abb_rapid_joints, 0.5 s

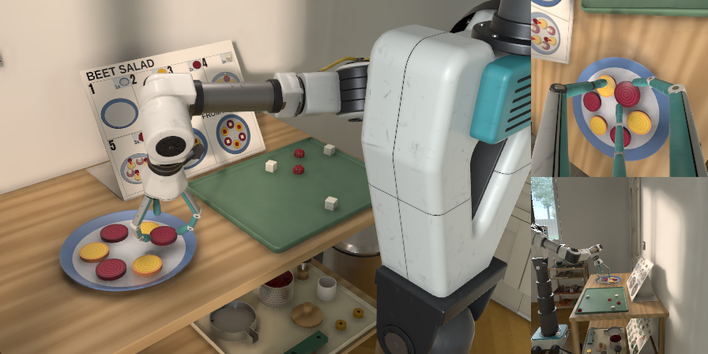R joints 61 14 -76 88 -144 94 85, 578 36 47, 40 -14 -90, -86 28 -43, 56, tips 0 -34 199, 30 17 199, -30 17 199. Torso joints 473. Base. Camera -251 497 686, 65 -58 -49, -65 -76 2
MoveAbsJ [61.1,14.3,-75.5,87.9,-144.0,93.7,85.3], vmax, fine, tool0;
g_MoveTo 56.3;
Set_thumb [0.0,-33.9,199.1];
Set_index [30.3,17.2,199.5];
Set_middle [-30.4,17.1,199.5];
Set_torso [472.9];
Set_base [0.0,0.0,0.0];

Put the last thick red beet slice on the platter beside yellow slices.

MoveAbsJ [59.7,13.8,-76.4,86.3,-145.4,91.3,85.4], vmax, fine, tool0;
g_MoveTo 60.4;
Set_thumb [0.0,-43.0,199.1];
Set_index [27.1,21.7,198.5];
Set_middle [-26.9,21.2,198.5];
Set_base [-0.1,0.0,0.0];
